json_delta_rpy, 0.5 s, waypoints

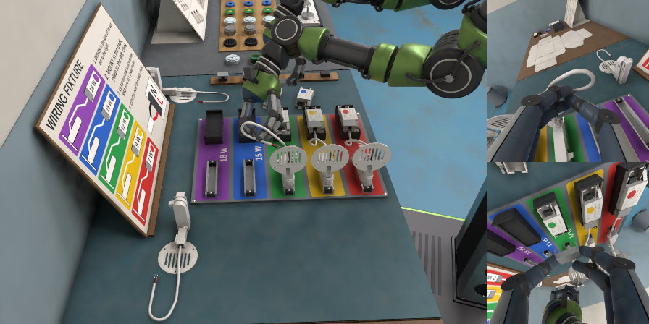R 542 70 150, -25 56 -79, -97 -15 20, 21, tips 0 -20 145, 12 23 147, -12 13 144. L 534 313 164, -24 85 -47, 93 6 -37, 0, tips 0 3 143, 12 -2 146, -12 -1 143. Base. Camera 334 998 764, 24 -68 -69, -95 -30 -3

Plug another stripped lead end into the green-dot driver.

{"right": {"position": {"x": 0.4, "y": 0.3, "z": -0.6}, "rotation": {"roll": 0.3, "pitch": -0.3, "yaw": -0.6}, "grip": 0.05, "thumb": {"thumb_x": 0.0, "thumb_y": 8.5, "thumb_z": -2.6}, "index": {"index_x": 0.0, "index_y": -13.9, "index_z": -4.2}, "middle": {"middle_x": 0.0, "middle_y": -0.2, "middle_z": 0.1}}, "left": {"position": {"x": 1.4, "y": 15.2, "z": 8.0}, "rotation": {"roll": 12.1, "pitch": 11.1, "yaw": -3.1}, "thumb": {"thumb_x": 0.0, "thumb_y": -17.0, "thumb_z": -11.0}, "index": {"index_x": 0.0, "index_y": 17.4, "index_z": -9.6}, "middle": {"middle_x": 0.0, "middle_y": 11.6, "middle_z": -6.0}}, "base": {"forward": 0.0, "left": 0.2, "turn_left": 0.0}}
